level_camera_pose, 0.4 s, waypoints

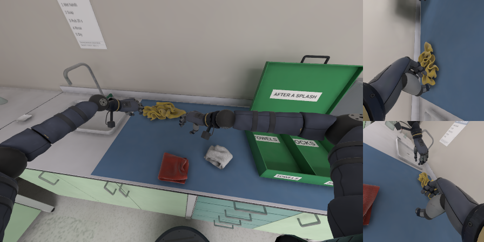R 27 452 430, -27 94 23, -75 -35 56, 45, tips 15 16 124, 21 77 125, 4 77 125, -13 78 122, -28 80 109. L -270 460 560, -9 85 53, -94 10 -33, 26, tips 15 -26 125, 21 -67 125, 4 -67 125, -12 -68 121, -28 -70 109. Base. Head -6 43. Camera 1477, 0 68 73, 100 0 0
R507613358473594523425465556045t500500500i500500500m500500500r500500500l500500500 L432615390491585553406510467026t500500500i500500500m500500500r500500500l500500500 B500500500 E500500

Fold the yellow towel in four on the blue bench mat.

R509619393475584549457445572046 L441620394495580559403511478026t500500499i500501499r500499500l500499500
